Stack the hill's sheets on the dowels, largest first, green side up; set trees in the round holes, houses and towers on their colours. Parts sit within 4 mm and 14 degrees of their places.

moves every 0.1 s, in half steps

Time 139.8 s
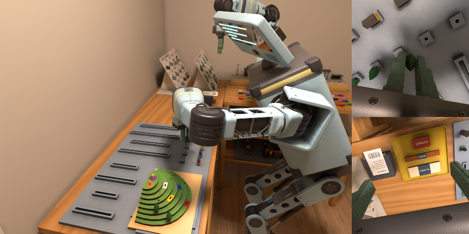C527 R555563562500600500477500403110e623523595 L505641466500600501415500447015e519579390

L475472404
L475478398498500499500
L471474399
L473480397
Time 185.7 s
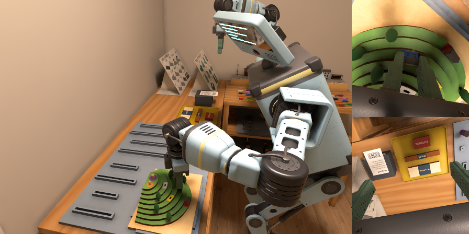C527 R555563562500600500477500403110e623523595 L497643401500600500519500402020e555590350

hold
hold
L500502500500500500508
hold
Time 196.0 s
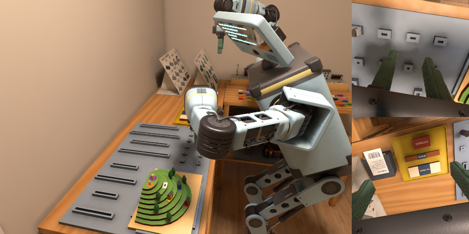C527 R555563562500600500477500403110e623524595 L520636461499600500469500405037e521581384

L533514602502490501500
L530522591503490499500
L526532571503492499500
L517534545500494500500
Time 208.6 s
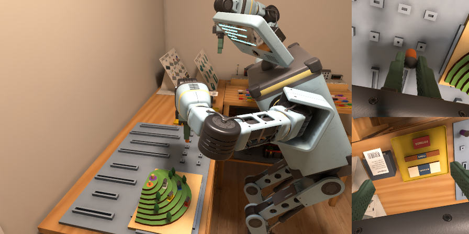C527 R555563562500600500477500403110e623524595 L507628454499600501477500403018e525581379

L447480408
L449480409e541498448
L449482407
L449482407
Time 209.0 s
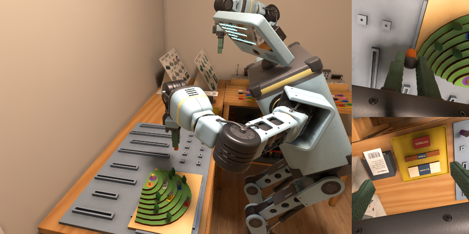C527 R555563562500600500477500403110e623524595 L494623431499600500477500403018e533581367

L447484406
L447482408
L447484406
L447486406
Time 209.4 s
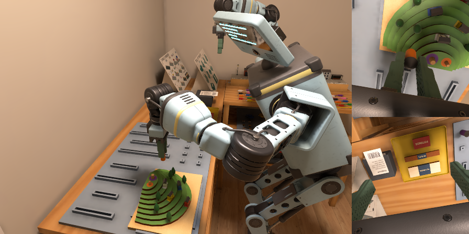C527 R555563562500600500477500403110e623524595 L483620411499600500477500403018e539583362

L450494411e511498491
L454504419e508496494
L465516439
L480526464
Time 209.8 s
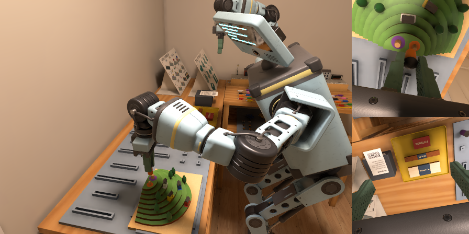C527 R555563562500600500477500403110e623524595 L474621396500600500477500403018e540583360

L491526487
L499524497
L500516500
hold
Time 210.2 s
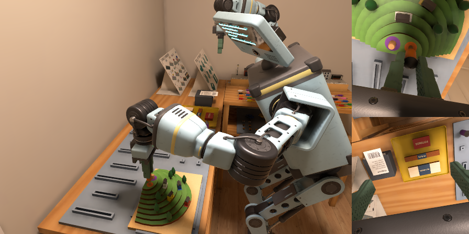C527 R555563562500600500477500403110e623524595 L473626394499600500477500403018e541584360

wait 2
L500502500
L502506501
L502510501
L500512500
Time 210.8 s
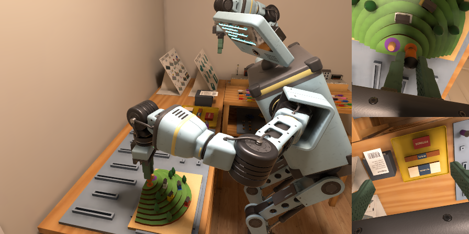C527 R555563562500600500477500403110e623524595 L474626394499600500477499403018e541585359

L500512500
L500512500
L500512500
L500512500
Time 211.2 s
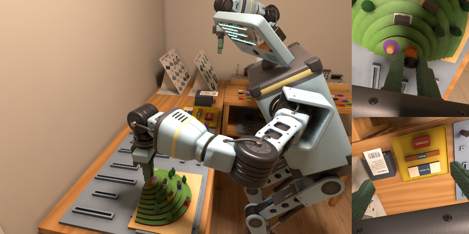C527 R555563562500600500477500403110e623524595 L473629394499600500477499403018e541586359

L500512500
L500508500
hold
L500500500
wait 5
L499500502500500500508
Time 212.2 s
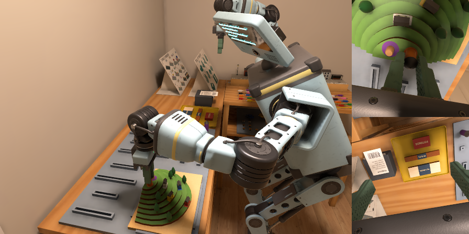C527 R555563562500600500477500403110e623524595 L474631394499600500477499403018e541586359

hold
hold
hold
L500496500
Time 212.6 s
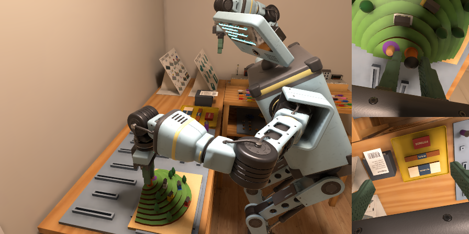C527 R555563562500600500477500403110e623524595 L473631394499600500477499403026e541586359

L500484500
L501472503
L504462508500504500500
L510460522500508500500
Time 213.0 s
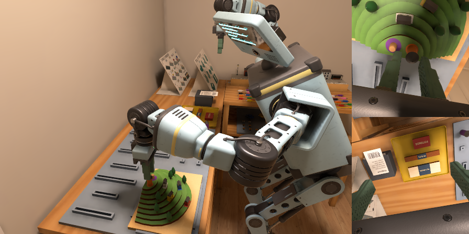C527 R555563562500600500477500403110e623524595 L474627395499600500477499403026e541585360

L525466548500516500500
L537478570500520500514
L543488584500522500500
L547494590501522498500e485488516
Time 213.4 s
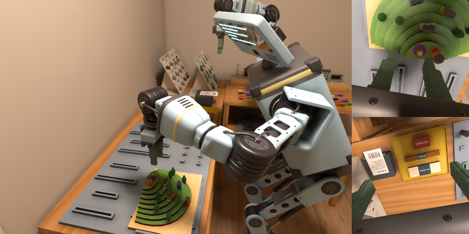C527 R555563562500600500477500403110e623524595 L480620406499600500466499406038e539583361

L549500593501522498500
L549502593500520500500
L548504594501520498500
L546506594501520498500
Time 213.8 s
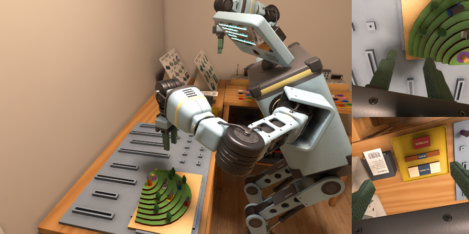C527 R555563562500600500477500403110e623524595 L492620429499600500449499414040e534582367

L546508594501520498500e467488540
L549506593502518501500
L549506593502518501500
L549506593500520500500
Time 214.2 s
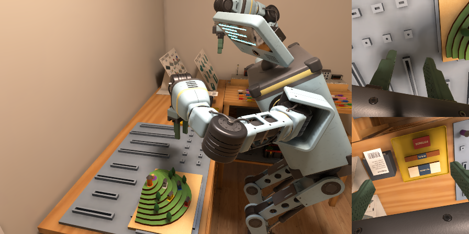C527 R555563562500600500477500403110e623524595 L501621447499600500439500421040e526580377

L547508592501520498500
L548508594501520498500e462488574
L548508594502520501500
L549508593502520501500
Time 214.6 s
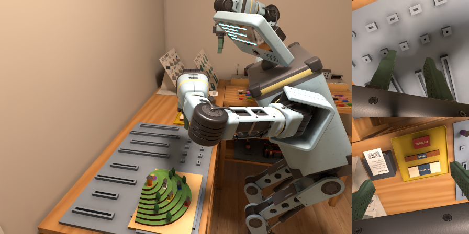C527 R555563562500600500477500403110e623524595 L513623470499600500426500432040e518577393

L547510592501520498500
L547508592501520498500
L549510593502520501500e484494593
L547514592502520501500e489494595
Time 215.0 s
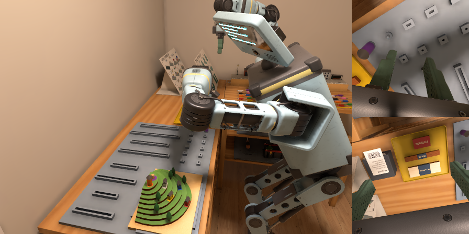C527 R555563562500600500477500403110e623524595 L522625487500600500418500443040e513577413

L545520591500522500500e495500599
L544528583500522500500
L535536563500520500500
L522536543502516501500
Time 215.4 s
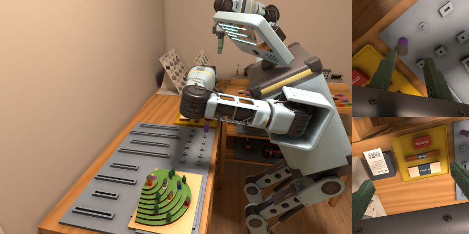C527 R555563562500600500477500403110e623524595 L532631507500600500409500458040e512579433

L511532520502510501500
L503520505
L500510500500502500500
hold
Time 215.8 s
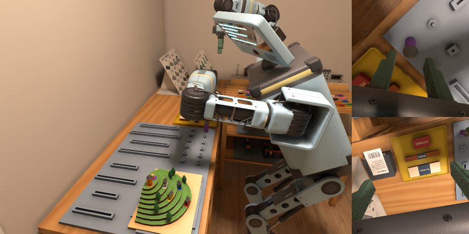C527 R555563561500600500477500403110e623524595 L534636509500600500407500463040e512582435

hold
L500508500
L500520500
L500530500
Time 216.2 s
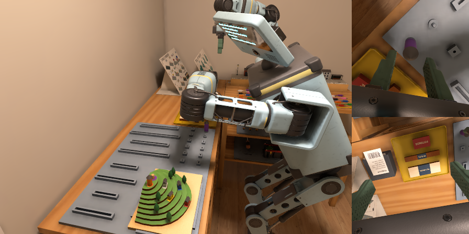C527 R555563562500600500477500403110e623524595 L534637510500600500407500463040e512583436

L500534500501500498500
L500528500
L500518500
hold
